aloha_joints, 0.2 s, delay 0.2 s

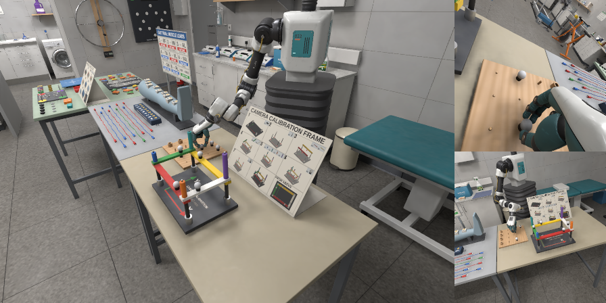R joints -16 21 106 -15 -75 71, 325 -414 842, 0 0 -100, 49 -87 0, 18, tips 15 30 125, 24 63 126, 6 63 126, -10 40 66, -22 39 59. Torso joints 449. Base. Camera 1278 183 1466, -77 -37 -52, -41 91 -4
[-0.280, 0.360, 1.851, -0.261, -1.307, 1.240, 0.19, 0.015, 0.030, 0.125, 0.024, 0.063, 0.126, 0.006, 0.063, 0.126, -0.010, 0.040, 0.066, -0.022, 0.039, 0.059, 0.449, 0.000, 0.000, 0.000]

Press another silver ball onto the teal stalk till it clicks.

[-0.281, 0.359, 1.850, -0.261, -1.306, 1.240, 0.01, 0.017, 0.044, 0.120, 0.023, 0.054, 0.123, 0.006, 0.056, 0.123, -0.010, 0.040, 0.061, -0.020, 0.040, 0.055, 0.449, 0.000, 0.000, 0.000]
